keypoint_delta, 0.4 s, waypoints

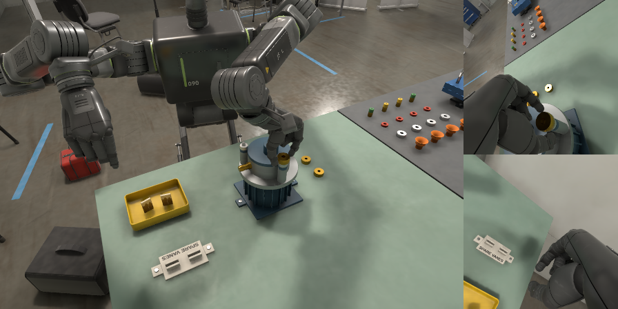R -248 368 436, 1 100 0, 42 0 -91, 7, tips 15 31 124, 15 63 125, 6 44 74, -10 40 66, -22 39 60. L 93 435 499, 0 100 0, -81 0 -59, 20, tips 15 -22 125, 15 -71 125, 7 -43 74, -10 -40 66, -21 -39 60. Base. Camera 1417, -3 65 76, 100 5 0

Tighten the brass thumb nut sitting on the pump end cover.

R500500500498500504502500496t499500500i500500499m500499499r500500500l500500500 L500500500515500513484500487t500489498i500510498m500500498r500500498l500500498 B500500500
